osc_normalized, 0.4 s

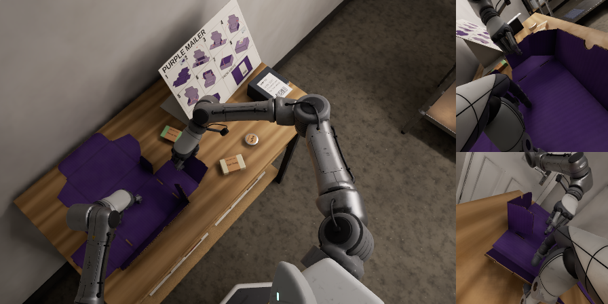R 637 -222 27, -1 16 -99, -2 99 16, 17, tips 16 27 123, 18 72 124, 7 47 80, -11 43 71. L 657 32 17, 1 -1 -100, -9 100 -1, 52, tips 11 -3 133, 16 -95 135, 7 -47 79, -11 -43 70. Base. Camera 170 115 1303, 27 -33 -90, -74 -67 2

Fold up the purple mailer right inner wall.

[0.000, 0.047, 0.026, 0.000, 0.000, 0.000, 0.80, 0.002, 0.003, -0.006, 0.004, -0.044, 0.001, 0.000, 0.000, 0.000, 0.000, 0.000, 0.000, 0.000, 0.000, 0.000, 0.000, 0.000, 0.000, 0.07, 0.000, 0.000, 0.000, 0.000, 0.000, 0.000, 0.000, 0.000, 0.000, 0.000, 0.000, 0.000, 0.000, 0.000, 0.000]
